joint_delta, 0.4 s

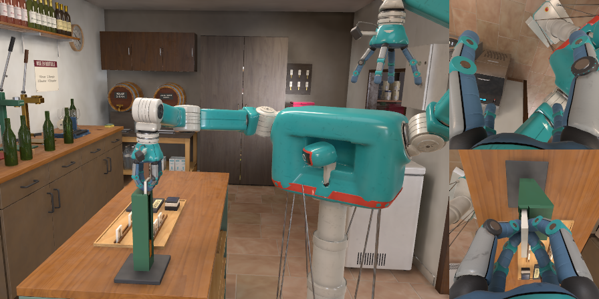R joints 81 52 -59 61 85 -100 127, 585 -345 261, 2 -2 -100, -20 -98 2, 7, tips 0 -10 122, 11 0 122, 0 10 123, -11 0 122. L joints 135 64 -75 92 -40 115 -20, 298 193 570, 0 0 -100, 0 -100 0, 126, tips 0 73 123, 73 0 123, 0 -73 123, -73 0 123. Torso joints 565. Base. Camera 1268 394 574, -80 -56 -20, -57 82 2

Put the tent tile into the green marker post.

R498500500499499501498493t500511494i485499491m500484490r515499491 L500499500500500500500500 B500500500
